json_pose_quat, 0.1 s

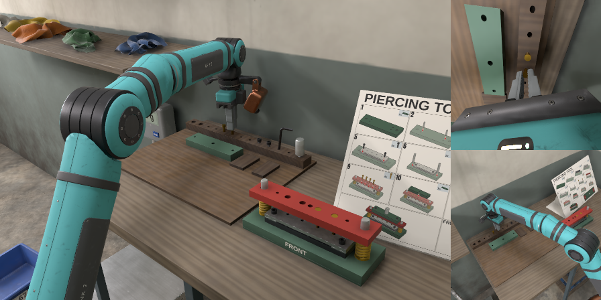R 962 1 65, -1 1 -100, 100 0 -1, 10. Base. Camera -111 -486 572, 81 39 -45, 40 -91 -6
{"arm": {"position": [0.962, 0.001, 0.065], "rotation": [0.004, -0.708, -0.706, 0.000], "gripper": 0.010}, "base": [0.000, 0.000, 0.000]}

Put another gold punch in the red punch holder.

{"arm": {"position": [0.962, 0.001, 0.086], "rotation": [0.003, -0.708, -0.706, -0.001], "gripper": 0.000}}
